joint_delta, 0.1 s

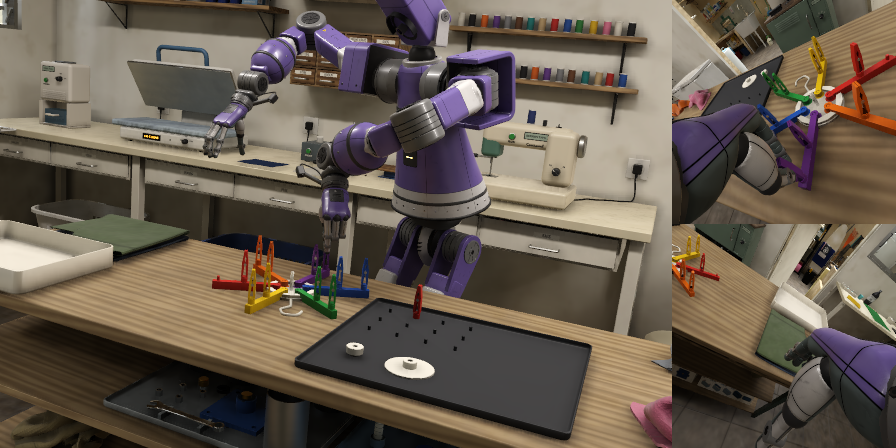R joints 20 116 -35 121 99 -16 2, 371 -389 221, 0 0 -100, 95 30 0, 96, tips 15 -12 123, 21 106 124, 4 106 125, -13 107 122. L joints 92 22 -113 112 52 -104 157, 385 103 73, 1 1 -100, -50 -87 -1, 0, tips 14 -34 124, 16 -55 126, 6 -45 63, -10 -38 59. Torso joints 507. Base. Camera 1404 1348 489, -63 -75 -22, -78 62 9

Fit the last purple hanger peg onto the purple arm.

R499500500500500500500500 L503501503504503497499499t506469486i506531483m500500500r500500499 B500500500
